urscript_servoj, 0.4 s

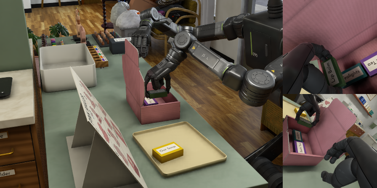R joints 71 51 -36 94 98 -67 -26, 574 -206 170, 20 31 -93, 50 78 37, 25, tips 15 27 124, 24 66 126, 6 67 125, -10 40 67, -21 39 59. L joints 86 27 -63 94 48 -90 59, 605 82 106, 0 -7 -100, -100 -1 0, 67, tips 15 -6 124, 23 -87 125, 6 -87 125, -10 -43 56, -22 -42 51. Torso joints 183. Base. Camera 996 1284 636, -24 -89 -39, -96 28 -3
servoj([1.2375, 0.8870, -0.6347, 1.6380, 1.7038, -1.1686, -0.4565]) # right
rq_move(189) # right
set_thumb([0.015, 0.027, 0.124]) # right
set_index([0.024, 0.066, 0.126]) # right
set_middle([0.006, 0.067, 0.125]) # right
set_ring([-0.010, 0.040, 0.067]) # right
set_little([-0.021, 0.039, 0.059]) # right
servoj([1.4968, 0.4626, -1.0916, 1.6477, 0.8373, -1.5676, 1.0250]) # left
rq_move(78) # left
set_thumb([0.015, -0.006, 0.124]) # left
set_index([0.023, -0.087, 0.125]) # left
set_middle([0.006, -0.087, 0.125]) # left
set_ring([-0.010, -0.043, 0.056]) # left
set_little([-0.022, -0.042, 0.051]) # left
set_torso([0.183])
set_base([0.000, 0.000, 0.0000])

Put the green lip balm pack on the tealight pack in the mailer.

rq_move(188) # right
set_ring([-0.010, 0.040, 0.066]) # right
servoj([1.4306, 0.4267, -1.1562, 1.6289, 0.7644, -1.4836, 1.0689]) # left
rq_move(116) # left
set_thumb([0.016, -0.019, 0.124]) # left
set_index([0.023, -0.080, 0.125]) # left
set_middle([0.006, -0.081, 0.124]) # left
set_ring([-0.011, -0.043, 0.055]) # left
set_little([-0.021, -0.041, 0.052]) # left
set_base([0.000, 0.000, -0.0001])
